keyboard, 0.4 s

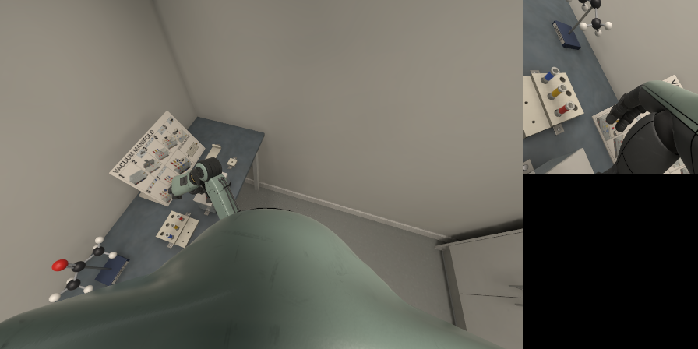R -320 716 335, -10 97 23, -98 -6 -17, 76, tips 19 10 149, 30 106 150, 8 105 150, -13 49 80. Base. Camera 1749, 0 85 52, 100 0 0

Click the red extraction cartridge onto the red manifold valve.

> a56 f27 s54 k9 e20 l1 x29 thumb 0 11 0 index 0 -13 0 middle 0 -11 0
